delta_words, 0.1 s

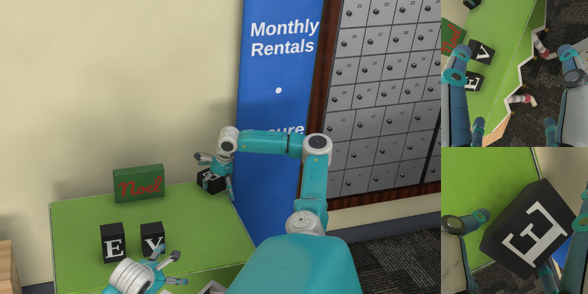R 30 1141 1598, -17 97 19, 76 1 65, 82, tips 0 -48 123, 96 0 109, 0 48 123, -93 0 112. L -118 998 993, 17 67 72, 97 0 -23, 126, tips 0 73 123, 73 0 123, 0 -73 123, -73 0 123. Camera 1769, 2 53 85, 100 -4 0

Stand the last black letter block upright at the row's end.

R down 3 away 1 open 1t500500500i500500500m500500500r497500497
